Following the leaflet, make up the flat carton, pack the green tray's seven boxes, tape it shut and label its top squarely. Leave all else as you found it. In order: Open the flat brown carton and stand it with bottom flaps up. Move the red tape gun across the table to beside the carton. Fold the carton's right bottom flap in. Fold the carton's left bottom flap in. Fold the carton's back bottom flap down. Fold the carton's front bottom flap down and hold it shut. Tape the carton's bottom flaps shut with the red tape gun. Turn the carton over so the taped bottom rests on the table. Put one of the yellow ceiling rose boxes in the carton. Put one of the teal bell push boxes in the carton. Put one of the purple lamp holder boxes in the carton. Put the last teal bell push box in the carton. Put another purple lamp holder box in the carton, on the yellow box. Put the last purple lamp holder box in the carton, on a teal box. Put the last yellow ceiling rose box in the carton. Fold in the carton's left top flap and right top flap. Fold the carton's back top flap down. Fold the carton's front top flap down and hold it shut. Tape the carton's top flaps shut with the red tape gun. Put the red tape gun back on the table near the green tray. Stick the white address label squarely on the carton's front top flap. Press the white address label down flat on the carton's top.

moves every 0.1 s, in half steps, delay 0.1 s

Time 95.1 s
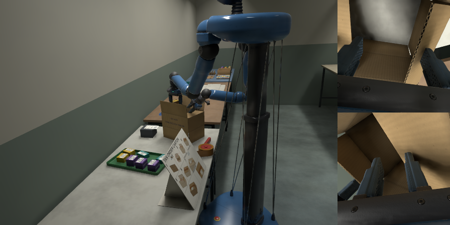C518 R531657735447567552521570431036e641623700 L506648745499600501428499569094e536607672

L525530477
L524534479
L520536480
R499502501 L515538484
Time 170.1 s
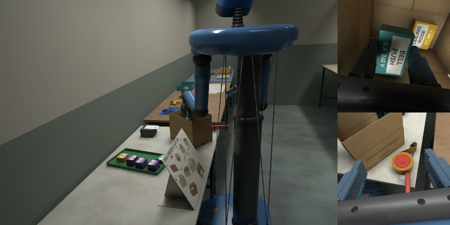C518 R613636760411545496494498600094e656639689 L527685746500600500421500439048e548639669

L501606496
L500592497
L500568500
L500546503501500499511
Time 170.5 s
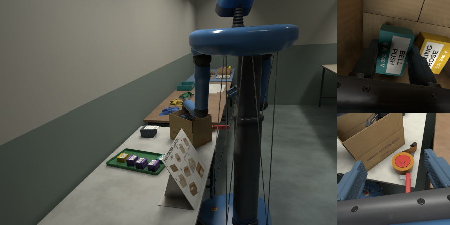C518 R613636760411545496494498600094e656639689 L527705745500600499421500439048e548639669

L500522503
hold
hold
hold
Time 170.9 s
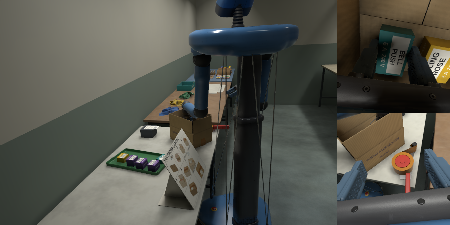C518 R613636760411545495494498600094e656639689 L527708745501600500421500439060e548639669

hold
hold
hold
L500460500
L501418499
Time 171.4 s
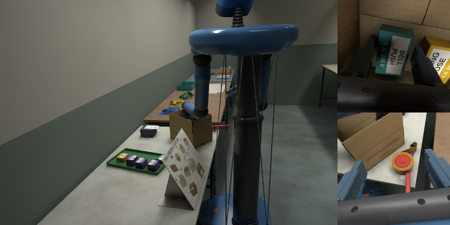C518 R613636760411545495494498600094e656639689 L527705745501600500421500439059e548639669

L500390500
L500376500501500501500
L500368500510500504500
L499368499520500506513
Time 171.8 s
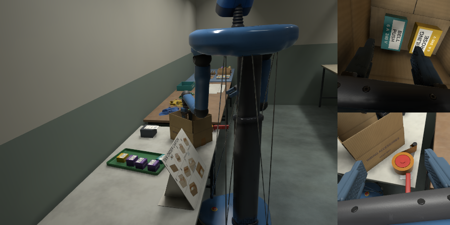C518 R613636760411545495494498600094e656639689 L527679745499600504421501439059e548639668

L494374494531498511500
L483384486537492514500
L450418462527474513500
L418452435513456510500
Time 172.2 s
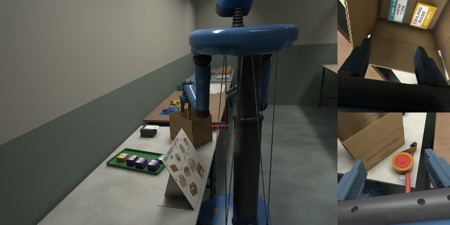C518 R613636760411545495494498600094e656639689 L522655741489596525426509433072e550639661

L399480420506446508500
L392496416503442506500
L392508410500438503500
L398518407496438499500
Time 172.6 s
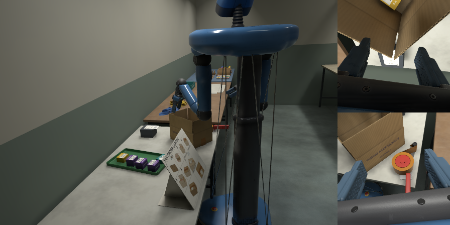C518 R613636760411545495494498600094e656639689 L499653723476595521460510409072e553640655

L402526406494438494500
L403532407493438493500
L405538406493438493500
L409542404493438490500
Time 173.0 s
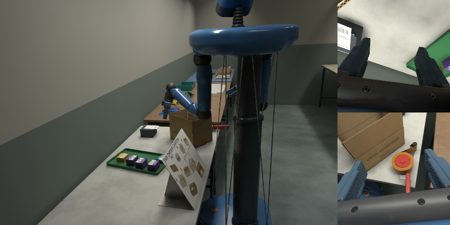C518 R613636760411545496494498600094e656639689 L478660703475597505505506400072e550640658

L413544403493438490500
L413544403494440492500
L415544401497442494500
L417542401497442497500
